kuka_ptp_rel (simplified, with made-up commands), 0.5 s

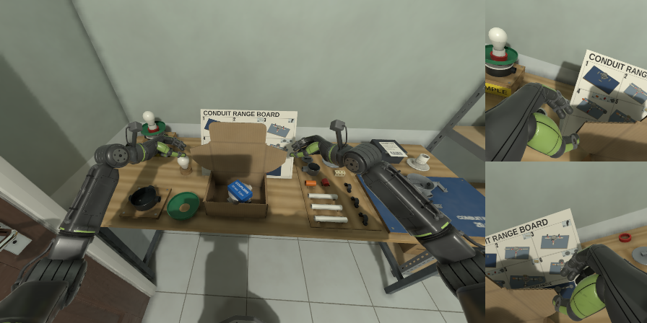R joints 44 43 -37 98 50 -47 77, 617 -160 1036, 28 77 -58, 94 -34 -1, 32, tips 15 23 124, 21 70 125, 4 71 126, -12 71 122, -28 73 109. L joints 31 35 -8 90 60 -57 46, 619 255 1018, 28 -77 -57, -94 -34 0, 32, tips 15 -24 125, 24 -70 126, 6 -70 125, -10 -40 66, -22 -39 60. Torso joints 455. Base. Camera 107 4 1431, 74 3 -67, 5 -100 0

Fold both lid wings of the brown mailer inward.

R: PTP_REL {A1 -0.66, A2 -5.07, A3 -2.80, A4 -0.59, A5 -7.86, A6 0.40, A7 4.65}
R: GRIP(22.7)
R: SET_thumb({thumb_x 0.0, thumb_y 4.3, thumb_z 0.5})
R: SET_index({index_x 0.0, index_y -2.8, index_z 0.3})
R: SET_middle({middle_x 0.0, middle_y -5.4, middle_z 0.9})
R: SET_ring({ring_x 0.0, ring_y -3.9, ring_z 0.0})
R: SET_little({little_x 0.0, little_y -3.6, little_z 0.0})
L: PTP_REL {A1 -2.23, A2 -4.48, A3 -3.09, A4 0.97, A5 -5.80, A6 3.41, A7 2.15}
L: GRIP(21.0)
L: SET_thumb({thumb_x 0.3, thumb_y -4.7, thumb_z -0.9})
L: SET_index({index_x -0.6, index_y 3.7, index_z 0.2})
L: SET_middle({middle_x 0.0, middle_y 1.2, middle_z 0.3})
L: SET_ring({ring_x 0.0, ring_y 0.0, ring_z -0.4})
L: SET_little({little_x 0.3, little_y 0.0, little_z -0.2})
